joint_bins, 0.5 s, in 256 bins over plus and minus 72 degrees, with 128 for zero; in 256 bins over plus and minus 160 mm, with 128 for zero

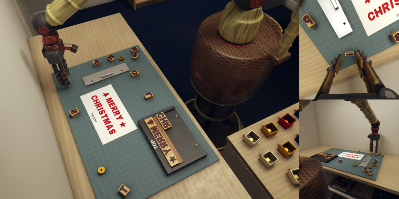R joints 20 52 20 52 0 55 9, 759 -264 63, 0 0 -100, 49 87 0, 44. Torso joints 245. Base. Camera 821 562 887, -31 -51 -80, -86 52 0

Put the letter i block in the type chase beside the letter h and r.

128 130 129 128 128 126 128 86 128 128 128 128
